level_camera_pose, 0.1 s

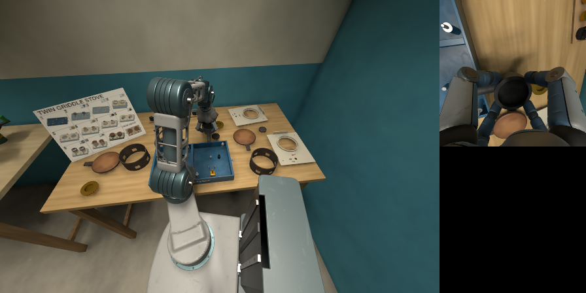R -70 595 683, 0 97 25, 71 -17 68, 66, tips 0 -42 156, 42 0 157, 0 43 157, -42 0 157. Base. Head -83 49. Camera 714, 0 75 66, 100 0 0
R482649421500597525571483568066t500500500i500500500m500500500r500500500 B500500500 E500500

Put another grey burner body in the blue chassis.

R484648405500597523571484568051t500516495i474500490m500473490r527500490
